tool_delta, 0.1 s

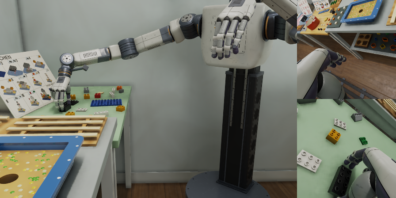R -410 364 1235, 0 100 0, -14 0 -99, 74, tips 15 2 125, 24 92 126, 6 89 126, -10 40 66, -22 39 60. L 203 65 699, 0 100 0, 64 0 77, 96, tips 15 12 123, 21 -106 124, 4 -106 125, -13 -107 122, -28 -104 102. Base. Camera 1150, 0 26 96, 100 1 0

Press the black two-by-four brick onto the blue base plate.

R500500505500500500494t500502500i500497500m500495500r500500500l500500500 L500500500
